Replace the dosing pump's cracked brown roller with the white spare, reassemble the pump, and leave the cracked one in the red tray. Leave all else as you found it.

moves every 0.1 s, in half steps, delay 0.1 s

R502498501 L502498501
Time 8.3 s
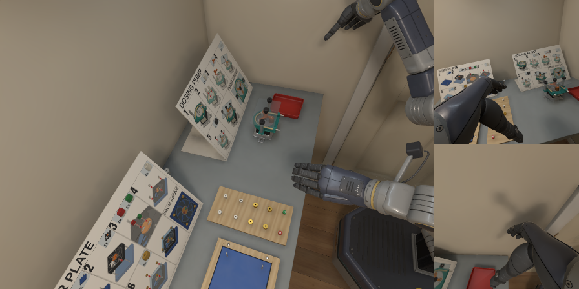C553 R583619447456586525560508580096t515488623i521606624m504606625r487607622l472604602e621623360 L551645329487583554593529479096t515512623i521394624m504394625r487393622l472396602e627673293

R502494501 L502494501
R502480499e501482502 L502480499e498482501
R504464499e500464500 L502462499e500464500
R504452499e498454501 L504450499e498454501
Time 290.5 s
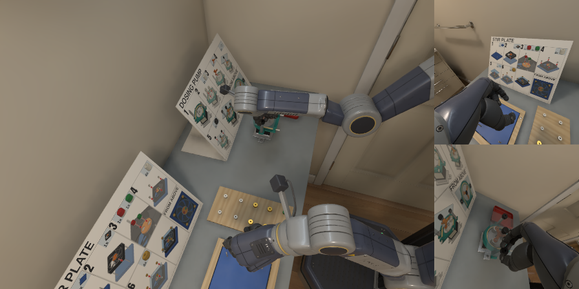C553 R523674402500600503564498576011t514533624i525557625m506562626r490543556l478542551e582633366 L498652295478588542589500546021t515478624i515428625m506457574r490460566l479461559e590662277

Rt500497500i500503500m500502500 Lt500526500i500475500
Rt500496500i500503500m500503500 Lt500523498i500478498
Rt500494500i500506500m500506500r500500502l500499501
R502492499t501487500i501516499m500512499r500499504
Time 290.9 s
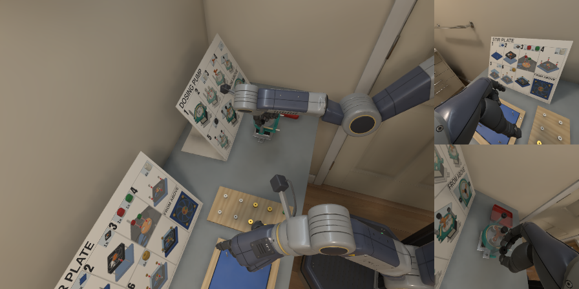C553 R523673401500600500565500576019t514530624i525562625m507565626r490542556l478542551e582633366 L498652295478588542589500546066t515508624i515397624m506457574r490460566l479461559e590662277

R502478499t501480500i499525499m500519499r500498507l500498505
R504466499501496502500t501475500i498527500m500523499r500499506l500499503
R510464497503486505500t501474500i498525501m500525500l501498504e514516482
R515468496506476509500t501478498i499520499m500522499r500500502l501499504e528532472
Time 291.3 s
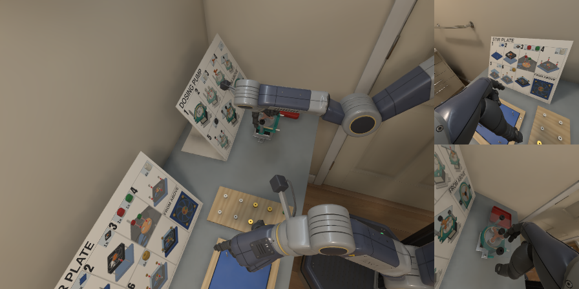C553 R524668401498600501562500579077t515501625i524595626m507592626r490540563l478539555e583634365 L498652295478588542589500546071t515512623i515394623m506457574r490460566l479461559e590662277

R521470492507468511500r500500502e541542466
R525472491507466512500m500506500r500500502l500500503e546544465
R528474490507466512500e550542462
R531476492507466512500e554540469
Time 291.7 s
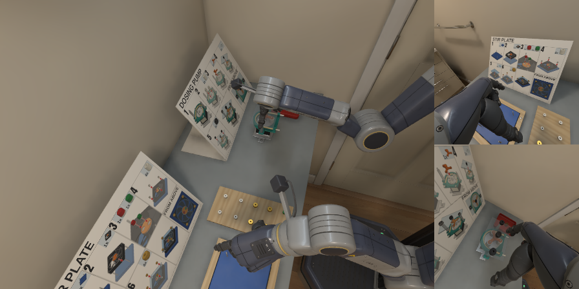C553 R528661399488599505540500592096t515489623i524605625m507606625r490540566l479539560e593644357 L498652295478588542589500546071t515512623i515394623m506457574r490460566l479461559e589662277

R533480491506466513500e556540485
R533482491504466514500
R533482491504464515500
R533482491502464516500
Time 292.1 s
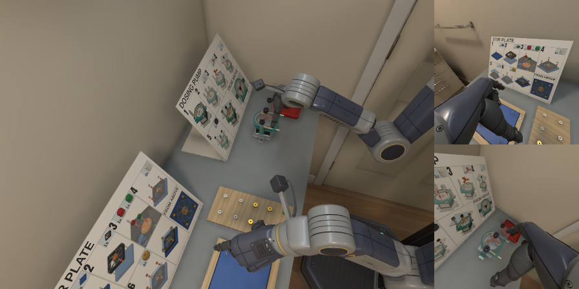C553 R533658397478598504518500598096t516488623i524605625m507606626r490540566l479539560e602650356 L498652295478588542589500546071t515512623i515394623m506457574r490460566l479461559e589662277

R535484491500466515500
R535486491500466515500
R535488491500466515500
R535490493498466515500
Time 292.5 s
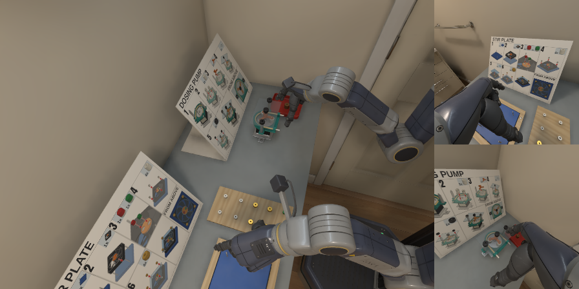C553 R540654395467594497491500600096t516488623i524605625m507606626r490540566l479539560e616658359 L498652295478588542589500546071t515512623i515394623m506457574r490460566l479461559e589662277

R535492493497466513500
R535494493497468513500
R533494491497476511500
R527496493498486507500
